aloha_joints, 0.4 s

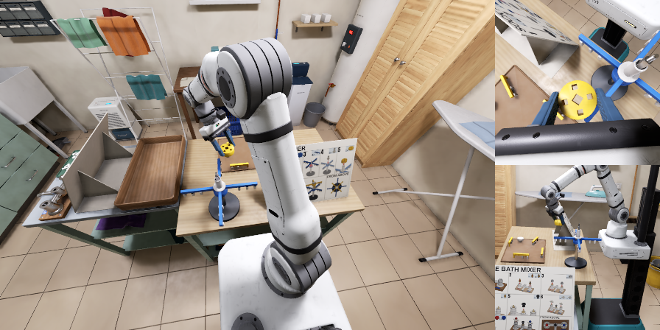R joints -24 27 96 -11 85 -16, 483 146 273, -34 -35 -87, -70 71 -1, 57. Torso joints 530. Base. Head -9 51. Camera -1 138 756, 62 -10 -78, -16 -99 0
[-0.424, 0.476, 1.675, -0.184, 1.477, -0.288, 0.52, 0.530, 0.000, 0.000, 0.000, -0.157, 0.891]

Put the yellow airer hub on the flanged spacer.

[-0.498, 0.367, 1.741, -0.070, 1.546, -0.124, 0.43, 0.530, 0.000, 0.000, 0.000, -0.155, 0.891]
